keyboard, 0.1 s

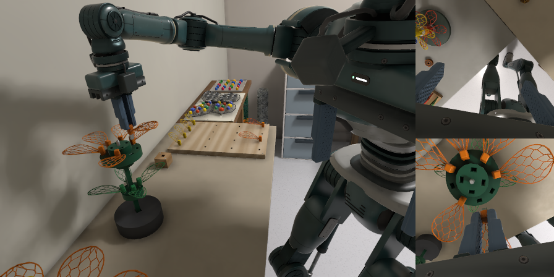R -200 228 545, 1 100 1, 58 -1 82, 10. L 140 174 219, 0 100 0, -29 0 96, 110. Base. Camera 518, -4 46 89, 100 9 0

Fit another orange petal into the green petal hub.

R> a1 f8 s1 x2
